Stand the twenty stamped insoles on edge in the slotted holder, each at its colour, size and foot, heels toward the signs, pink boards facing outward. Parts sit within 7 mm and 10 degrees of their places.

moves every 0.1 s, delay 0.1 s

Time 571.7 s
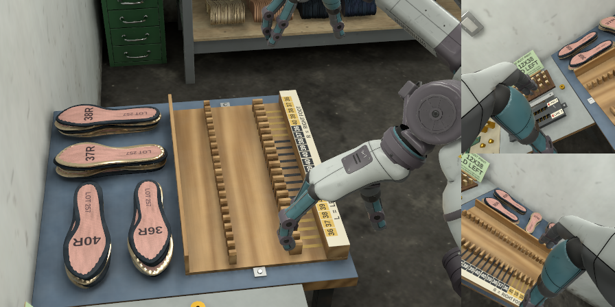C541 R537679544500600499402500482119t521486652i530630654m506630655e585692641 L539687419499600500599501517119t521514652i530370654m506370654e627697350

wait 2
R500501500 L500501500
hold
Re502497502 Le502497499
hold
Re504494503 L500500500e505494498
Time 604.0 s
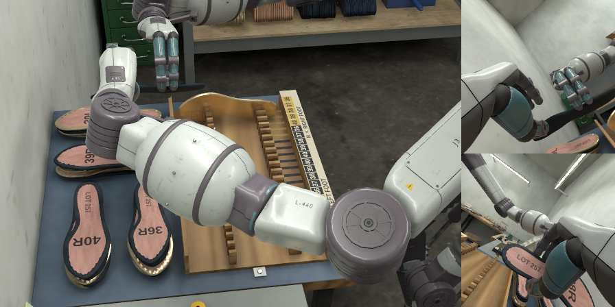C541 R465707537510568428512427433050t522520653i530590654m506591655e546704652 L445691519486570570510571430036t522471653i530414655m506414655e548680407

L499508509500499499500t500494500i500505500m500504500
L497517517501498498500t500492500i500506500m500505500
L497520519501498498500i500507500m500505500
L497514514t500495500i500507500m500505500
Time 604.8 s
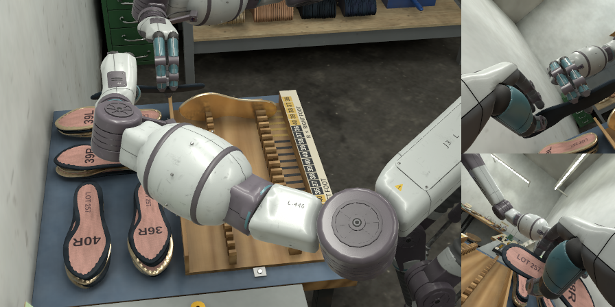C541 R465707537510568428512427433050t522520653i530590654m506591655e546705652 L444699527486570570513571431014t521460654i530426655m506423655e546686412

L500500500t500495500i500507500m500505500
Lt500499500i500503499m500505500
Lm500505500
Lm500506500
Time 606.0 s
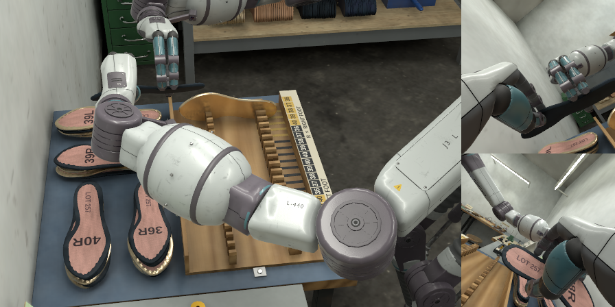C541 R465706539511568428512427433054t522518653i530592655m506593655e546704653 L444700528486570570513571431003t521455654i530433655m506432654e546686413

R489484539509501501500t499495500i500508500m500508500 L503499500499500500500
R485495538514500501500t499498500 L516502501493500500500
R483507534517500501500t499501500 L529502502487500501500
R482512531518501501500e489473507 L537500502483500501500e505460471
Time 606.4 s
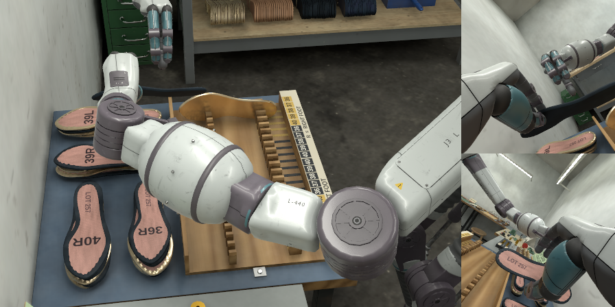C541 R460700554509576436512435425067t522513653i530600655m506601655e544694660 L446700528486573567513569428003t521455654i530433655m506432654e547684410

R482512531518501502500t500501500e489474506 L539501502483500501500e503453473
R482512531518501502500e489476504 L539500503483500501500
R484513529518501501500 L539503503482500500500
R489508518512501501500 L537502503482500500500
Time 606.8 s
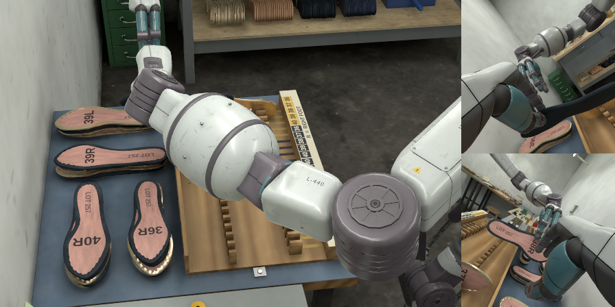C541 R452705567506590456513456411066t521515653i530600655m506602655e540684662 L462702529485586548513550414003t521455654i530433655m506432654e549666400

R495502507 L537502503483501500500
L538502504483501500500e494450499
L538501503482500500500e492448504
L539501504482500500500e491452509
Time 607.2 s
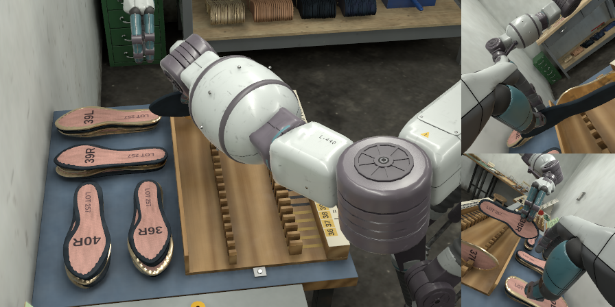C541 R449708572505594466513465407066t521515653i530600655m506602655e538681662 L477704530485595525513527405003t521455654i530433655m506432654e547646397

L536503504483500500500e491462511
L523501503489500500500e493476510
Le497491504
R500500499
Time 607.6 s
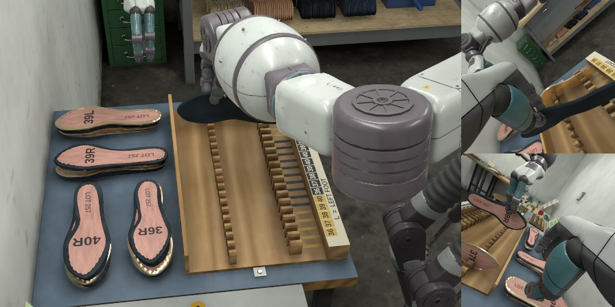C541 R449708572505594466513465407066t521515653i530600655m506602655e538681662 L491705531484599504513506401003t521455654i530433655m506432654e544630400

hold
hold
hold
hold
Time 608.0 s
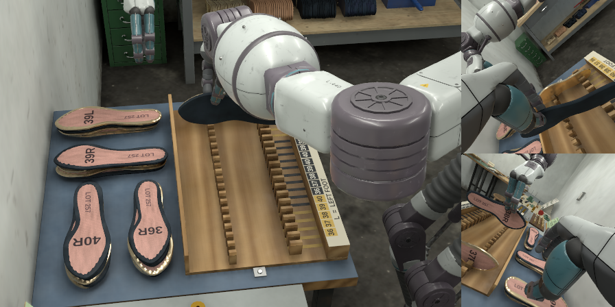C541 R449708572505594466513465407066t521515653i530600655m506602655e538681662 L491705530485599503513505401003t521455654i530433655m506432654e544630400

L500500501
hold
hold
hold
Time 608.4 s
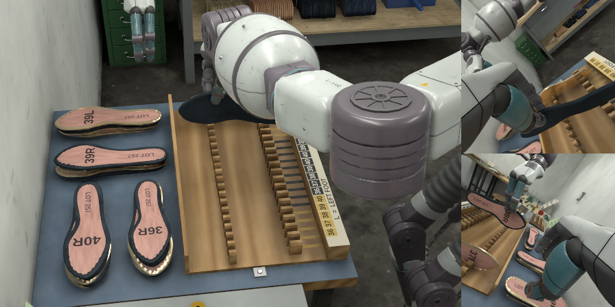C541 R449708572505594466513465407066t521515653i530600655m506602655e538681662 L491705531485599503513505401003t521455654i530433655m506432654e544630400

R498507479504500501500t500497500i500504500m500503500 L501512500500498498500
R495513458507500501500t500496500i500505500m500504500 L501525501500495497500
R493517445509499501500e476502472 L500533500e496513504
R492516446510500501500e475499471 L499531498500498499500e497512503
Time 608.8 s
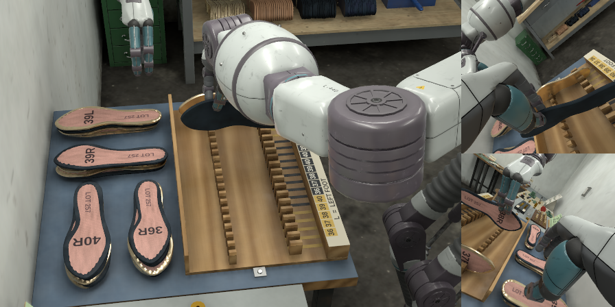C541 R449711562504596472513471405072t521512653i530604655m506605655e535682658 L492711531487599503517505402003t521455654i530433655m506432654e543633401

R494515447510500502500t500499500e476499469 L500525499e498511502
R495516448509500502500e477501467 L501520500e499511501
R494515448509500502500e477500465 L500513500500501501500e499508501
R494517449509500502500e477500463 L500512500500502501500e499507501
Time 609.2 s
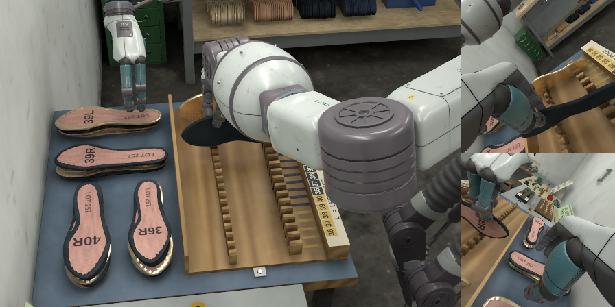C541 R446718540502599485514485402074t521511653i530605655m506605655e525682644 L492721531488599503518505402003t521455654i530433655m506432654e542637402

R495522454507500502500e482502466 L500512500e499507501
R495527464506500502500 L500513500e499507502
R498533480 L501515500e499508502
R500533493 L501513501e499507501
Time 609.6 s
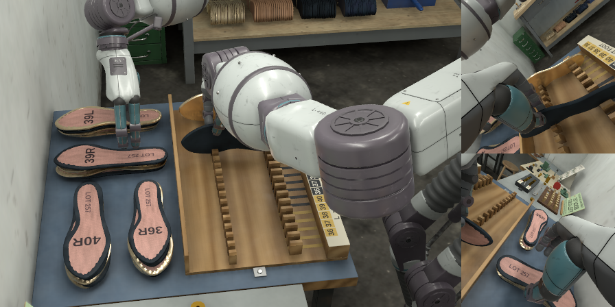C541 R445728523500600496514496401075t521511653i530605655m506605655e517683630 L491727531487599503516505401003t521455654i530433655m506432654e541640403

R500523501 L500507501e500504500
L500502501e500501500
hold
hold
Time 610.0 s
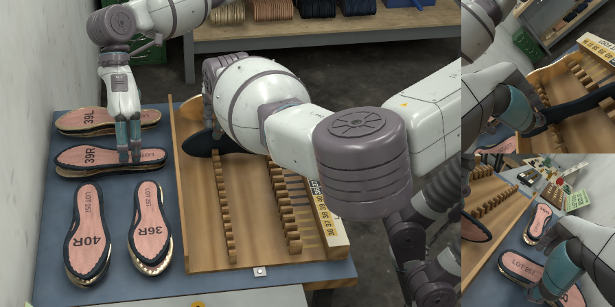C541 R444735523500600496514496401075t521511653i530605655m506605655e518686627 L491729531487599503516505401003t521455654i530433655m506432654e541642403

hold
R500500500
hold
L499500499
hold
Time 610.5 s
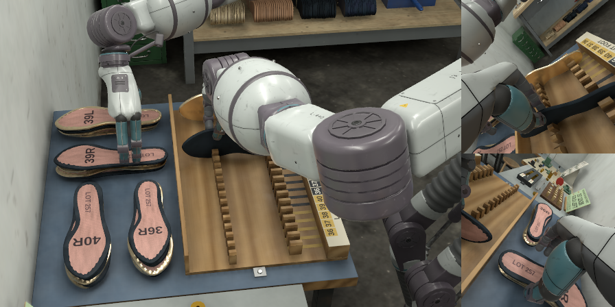C541 R445735523500600496514496401075t521511653i530605655m506605655e518686627 L492729531487599503516505401003t521455654i530433655m506432654e541642403

hold
hold
R499510499501500500500t500502500i500498500m500498500 Lt502486496i500510497m500504498
R499519498t500505500i500495500m500495500 Lt501495499i500503499m500501499
R499521498m500495500 L500501500t500501500i499500500m500499500
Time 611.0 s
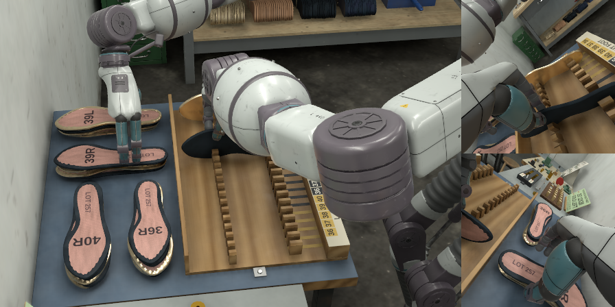C541 R444736523500600496514496401074t521511653i530605655m506605655e518687627 L491729531487599503516505401003t521455654i530433655m506431654e541642403

R499514499t500504500i500495500m500495500 Li500499500
R500507499t500504500i500495500m500495500 Lt500501500m500499500
Rt500504500i500495500m500494500 Li500499500m500499500
R500500500t500504500i500495500m500494500 Lt500502500i500497500m500497500
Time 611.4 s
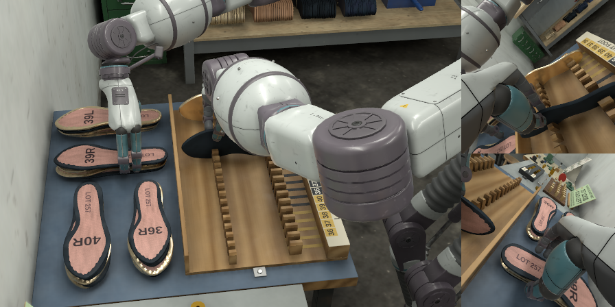C541 R444743522500600497514497401062t521516653i530598655m506599655e519689625 L491729531487599503516505401006t521458654i530432656m506430655e541642403

Rt500504500i500495500m500494500 Lt501506499i500491499m500494500
Rt500499500i500495500m500499500 Lt501508499i500487499m500491500
Ri500499500 L500497500t501509499i500488499m500490500
Rt500508499i500496499m500497499 L500484500t500509500i500490500m500489500
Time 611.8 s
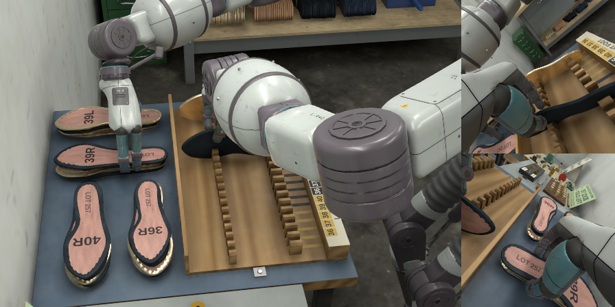C541 R444743522500600497514497401055t521518653i530593655m506593655e519689625 L491729530487599503516505401018t521463653i530424655m506424654e541642403

Rt501518497i499492498m500494498 L499468499t500505500m500493500
Rt502523497i499488498m500492498 L497457493502501500500e508479491
R501498500m500492498 L495456485504501499500
R501491500498500500500t501522497i500486498m500491498 L489466468506500499500
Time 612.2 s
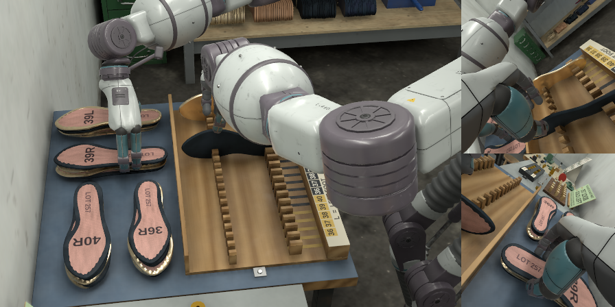C541 R444743522500600497514497401052t522520653i530592654m506593654e519689625 L491719530487599504516506401036t521470653i530414655m506414655e543637401

R502483500495500500500 L484480454509500500500
R504477501490500499500 L481489445511501500500e540525462
R506474502486499498500 L481491444511501500500e540526466
R507474504483499498500 L480491445511501500500e538526471
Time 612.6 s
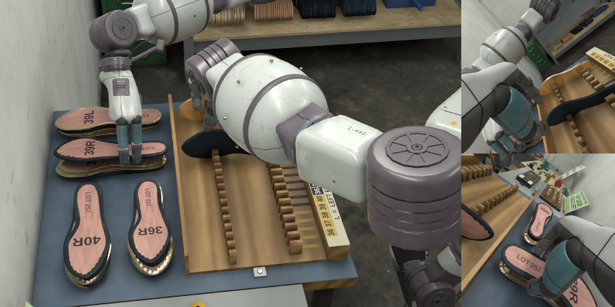C541 R445737522500599489514489402051t522521653i530592654m506592655e520690628 L486708514487598515515517403036t521470653i530414655m506414655e557640388

R508474504482500498500 L479491447512501500500e533525478
R510475504482500498500 L474490452514501499500
R512475504482500498500 L467488461516501500500
R517477503482499498500 L460487483518501500500
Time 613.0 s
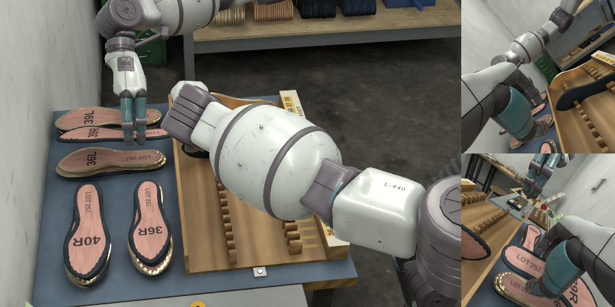C541 R449725523503594466514466407051t522521653i530592655m506592655e526694634 L477703493486594532513534407036t521470653i530414655m506414655e570651378

R521478504483499497500e521517516 L456487506518501500500
R525478505482499497500e523517516 L457487526517501500500e470536531
R527479505482499498500 L459488536516501500500e468542538
R528478505482499498500 L462488540515501500500e469549545
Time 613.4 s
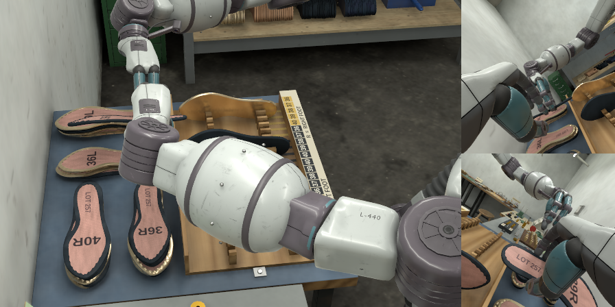C541 R457715523507583444513444418051t522520653i530592655m506592655e534701641 L461696492487582555511556418036t521470653i530414655m506414655e564664385

R528480503483499498500 L465491537514501500500e472546547
R518487501489499498500 L477495524509500501500
R507496500495500499500
hold
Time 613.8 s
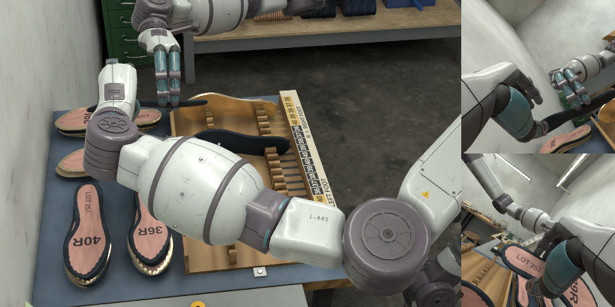C541 R467707525509569428512428432051t522520653i530592655m506592655e544708645 L447691506488571569509570430036t521470653i530414655m506414655e553680401

L501501500
hold
Rt500522496
hold
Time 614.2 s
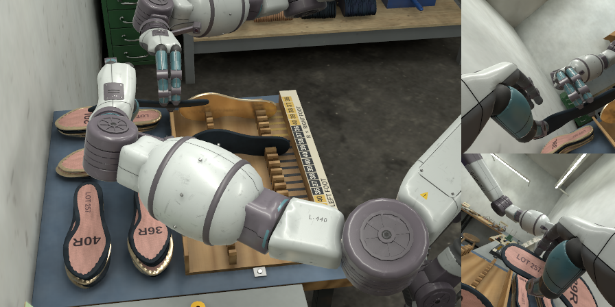C541 R467707524509568427512427433051t522520653i530592655m506592655e544709645 L447691506487571570509571430036t521470653i530414655m506414655e553680402

L500500502
R500500500 L500500501
hold
hold
